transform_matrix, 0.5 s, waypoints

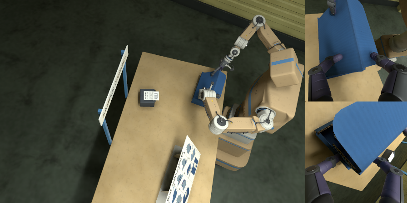R 395 -95 938, 28 52 -81, 33 74 59, 64, tips 0 -42 140, 0 39 141. L 363 84 972, -25 -63 -74, -97 12 22, 64, tips 0 41 141, 0 -40 141. Base. Camera 479 1085 2525, 14 -43 -89, -91 -41 6
right matrix: -0.901 0.330 0.281 0.395 0.432 0.736 0.521 -0.095 -0.035 0.591 -0.806 0.938; gripper: 0.064; thumb: 0.000 -0.042 0.140; index: 0.000 0.039 0.141
left matrix: 0.050 -0.968 -0.246 0.363 -0.767 0.120 -0.630 0.084 0.640 0.220 -0.736 0.972; gripper: 0.064; thumb: 0.000 0.041 0.141; index: 0.000 -0.040 0.141
base: 0.000 0.000 0.000

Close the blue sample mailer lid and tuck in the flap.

right matrix: -0.905 0.325 0.276 0.391 0.425 0.739 0.523 -0.094 -0.033 0.591 -0.806 0.938; gripper: 0.059; thumb: 0.000 -0.040 0.140; index: 0.000 0.037 0.141
left matrix: -0.047 -0.989 -0.137 0.356 -0.775 0.123 -0.620 0.083 0.631 0.077 -0.772 0.961; gripper: 0.048; thumb: 0.000 0.033 0.137; index: 0.000 -0.029 0.134
